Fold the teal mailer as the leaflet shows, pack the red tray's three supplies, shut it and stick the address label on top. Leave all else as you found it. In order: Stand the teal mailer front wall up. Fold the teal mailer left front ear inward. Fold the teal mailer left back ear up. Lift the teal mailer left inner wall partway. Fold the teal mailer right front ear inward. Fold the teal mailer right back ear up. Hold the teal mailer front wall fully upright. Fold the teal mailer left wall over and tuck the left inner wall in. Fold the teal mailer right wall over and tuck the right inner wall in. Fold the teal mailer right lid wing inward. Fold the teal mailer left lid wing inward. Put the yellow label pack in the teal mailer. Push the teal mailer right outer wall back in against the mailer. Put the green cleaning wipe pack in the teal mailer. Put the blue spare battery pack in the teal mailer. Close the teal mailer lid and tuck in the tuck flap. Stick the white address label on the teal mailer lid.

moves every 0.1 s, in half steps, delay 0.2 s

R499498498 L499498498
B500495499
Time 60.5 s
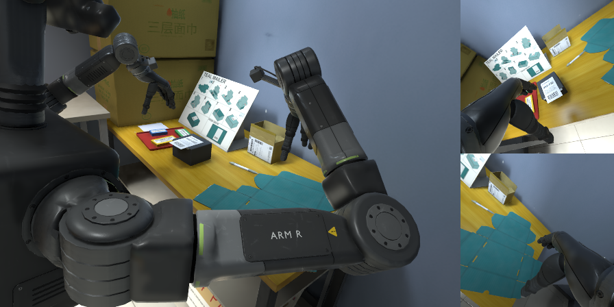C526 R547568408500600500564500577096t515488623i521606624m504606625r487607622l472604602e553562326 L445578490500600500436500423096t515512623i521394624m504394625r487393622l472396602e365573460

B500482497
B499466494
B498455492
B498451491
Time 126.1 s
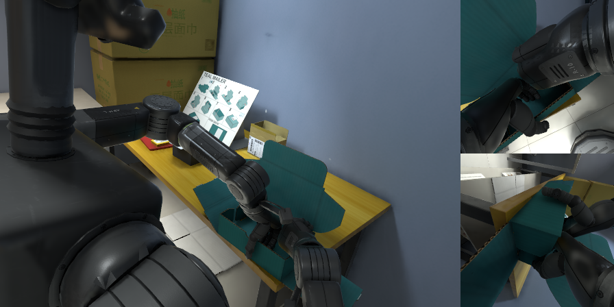C526 R560624390564548560430504572000t513542623i521554626m506553625r488549622l472549609e545620272 L531631387485598486426479436053t515490624i521424624m504419624r488414621l472415609e460564429

Li501477499
L499514506m500489502
L498508504
L493494500m500492502
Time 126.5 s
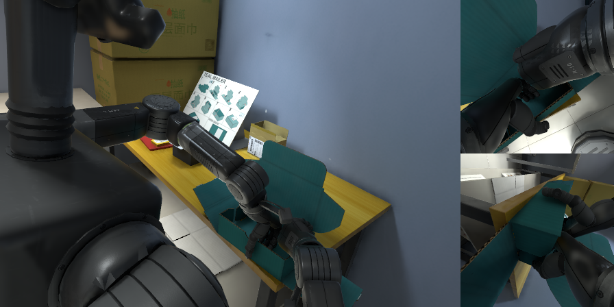C526 R560624389564548559430504572000t513542623i521554626m506553625r487549621l472549609e545620272 L531630387485598486426480436060t515490624i521417625m504414625r488416621l472415609e460564429

Rr501496498 L491478496t500495500i500499500m500499500r500503500l501502500
L487458494498506501500t500490500i500515501m500505499
L485440498498522497500t501486499i499520501m500509499l500502500
L480436506497532492500t501488499i500513500m500506499r500498500l500498500
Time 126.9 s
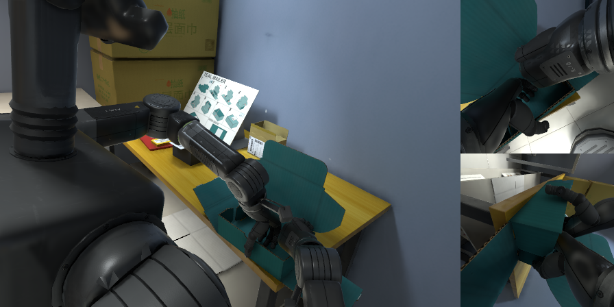C526 R560624390564549560430504572000t513542623i521554626m506553625r487549621l472549609e545620272 L530628387484598486426479436070t515489624i521401624m504408626r488417621l472415609e460563429

L478438514498536489500t499509500i500501500m500502500
L474448523499538491500t499514501e443472533
L469456534499538491500t499512501i500496500
L463460542498536489500t500504500
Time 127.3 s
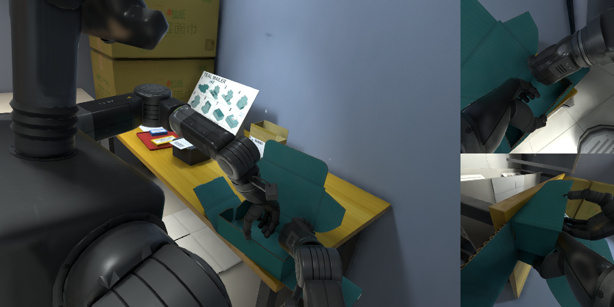C526 R560624390564549560430504572000t513542623i521554626m506553625r487549621l472549609e545620272 L527616387486598488414482452045t516479624i521420625m504416625r488417621l472415609e453557434

L460464546498536489500
L462464548501536490500t500499500
L462466548501536490500
L461472551499538491500
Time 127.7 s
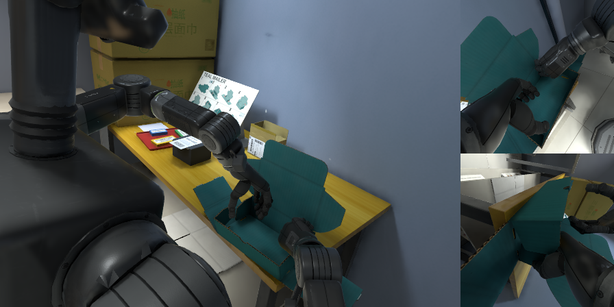C526 R560624390564549560430504572000t513542623i521554626m506553625r487549621l472549609e545620272 L520607395491599491403489476059t515491624i521417625m504416625r488416621l473414609e437554442

L461482551499538491500
L461492555499536491500
L461500555498536489500
R499518498 L461508558498538489500
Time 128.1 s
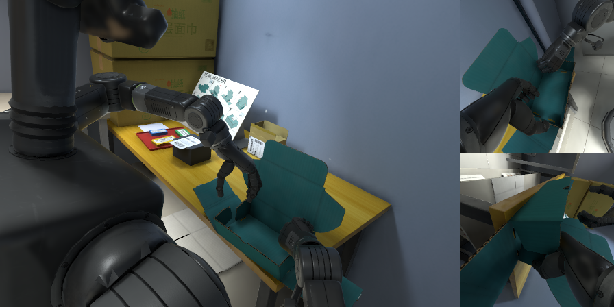C526 R560624390564549559430504572000t513542623i521554626m506553625r487549621l472549609e545620272 L511601407496600493400497506058t515490625i521416625m504416625r488416621l473414609e416557447

L461512558501538490500e437522502
L461512558501538490500
L461512558501538490500
L461512558499536491500
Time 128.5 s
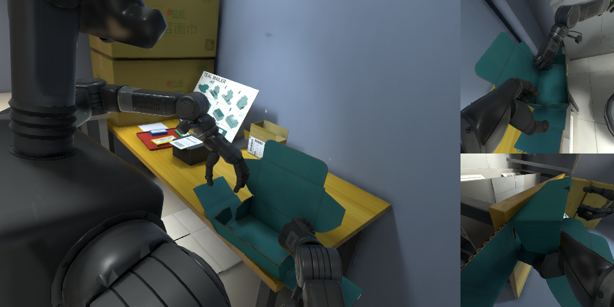C526 R560624390564549559430504572000t513542623i521554626m506553625r487549621l472549609e545620272 L503603419502600493405504532058t515490625i521416625m504416625r488416621l473414609e403562447

Rm499488494r501497499 L462512559499536491500
L462512559501538490500
L461512558501538490500
Rt508534481m502491496r501496498 L471510544500530493500
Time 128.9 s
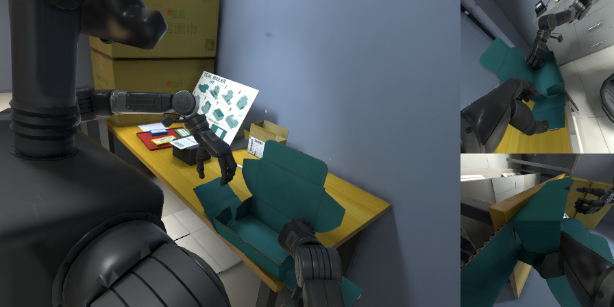C526 R560624390564549559430504572000t512542623i521554626m505553625r487550621l472549609e545620272 L496605429506599492415510552058t515490625i521416625m504416625r488416621l473414609e398566446

L486504523500516496500
R499516498
Rm500489494
hold
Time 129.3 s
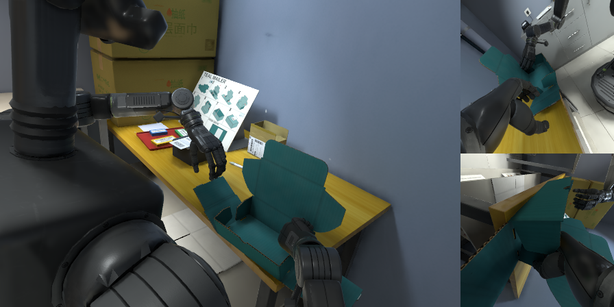C526 R560624390564549559430504572000t512542622i520555626m504553626r488550622l472549609e545620272 L491607438511599490428515568058t515490625i521416625m504416625r488416621l473414609e396570446

hold
Rm502492496
L509498487500492504500t500506500i500494500m500495500r500494500l500494499
L522494467501476509500t500512500i500489500m500489500r500488500l500490497e504482502
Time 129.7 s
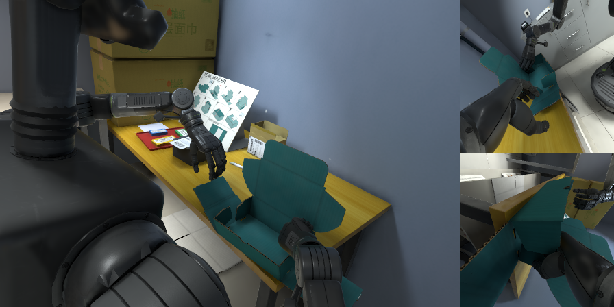C526 R560624390564549559430504572000t512542622i520555626m502552625r488551622l472549609e545620272 L490607438511599490429515568058t515490625i521416625m504416625r488416621l473414609e396570446

L534490453501466509500t500514500i500487500m500487500r500488500l500489496e507476503
Rm502490495 L538488448501462509500i500491500m500491500r500491500
L539490445502462511500
L538488448502462511500
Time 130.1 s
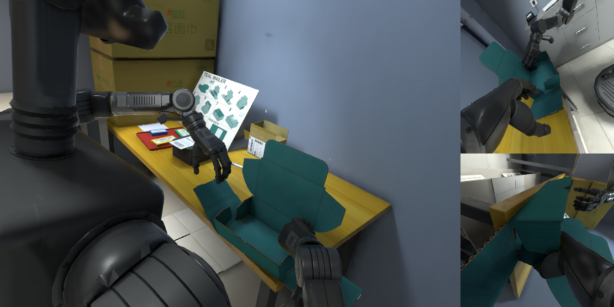C526 R560624390564549559430504572000t512542622i520555626m503553626r488551622l472549609e545620272 L494606433507599491419511558080t515501625i521406626m504406625r488405621l473406607e397567446

Rm500489494 L540488447500460512500
L538490448499460510500
L538490448499460510500e552466500
Rm501491495r501496498 L538488448499460510500e560462498
